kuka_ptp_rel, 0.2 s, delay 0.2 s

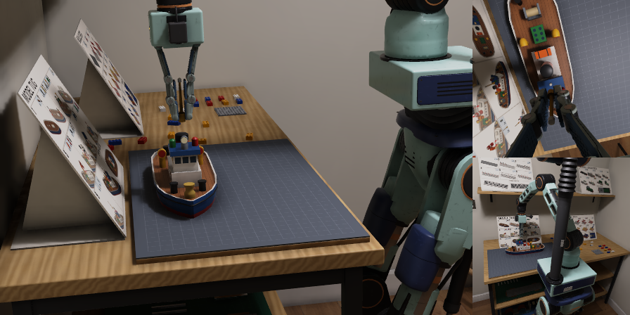R joints -22 36 -7 91 6 54 103, 546 158 1002, 0 0 -100, -100 1 0, 12. Torso joints 416. Base. Camera 646 1596 1321, -13 -95 -28, -99 15 -4

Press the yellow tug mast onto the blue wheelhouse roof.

PTP_REL {A1 -0.04, A2 0.65, A3 0.02, A4 0.17, A5 0.09, A6 -0.79, A7 -0.01}
GRIP(0.0)
